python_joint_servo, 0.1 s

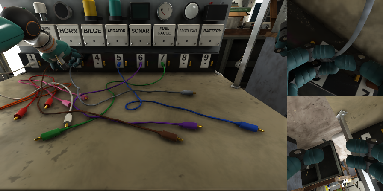R joints 31 92 -12 132 51 -62 -6, 502 -344 133, 67 0 -74, 28 93 25, 26, tips 0 -22 130, 12 21 131, -12 21 131. L joints 57 37 -13 82 24 -61 -33, 730 292 42, 76 -1 -65, -35 83 -43, 0, tips 0 8 126, 12 -8 128, -12 -2 128. Torso joints 416. Base. Head 0 29. Camera 189 0 193, 88 0 -48, 0 -100 0
right.servo_j([0.549, 1.601, -0.213, 2.307, 0.892, -1.086, -0.110])
right.gripper.move(0.026)
right.move_thumb(0.000, -0.022, 0.130)
right.move_index(0.012, 0.021, 0.131)
right.move_middle(-0.012, 0.021, 0.131)
left.servo_j([0.987, 0.648, -0.220, 1.424, 0.412, -1.065, -0.579])
left.gripper.move(0.000)
left.move_thumb(0.000, 0.008, 0.126)
left.move_index(0.012, -0.008, 0.128)
left.move_middle(-0.012, -0.002, 0.128)
torso.move(0.416)
base.move(0.000, 0.000, 0.000)
head.move(-0.001, 0.499)

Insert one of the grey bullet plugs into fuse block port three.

right.servo_j([0.555, 1.597, -0.218, 2.302, 0.893, -1.088, -0.114])
left.servo_j([0.990, 0.647, -0.221, 1.418, 0.411, -1.055, -0.581])
left.move_thumb(0.000, 0.010, 0.128)
left.move_index(0.012, -0.011, 0.130)
left.move_middle(-0.012, -0.008, 0.130)
base.move(0.000, 0.000, -0.001)
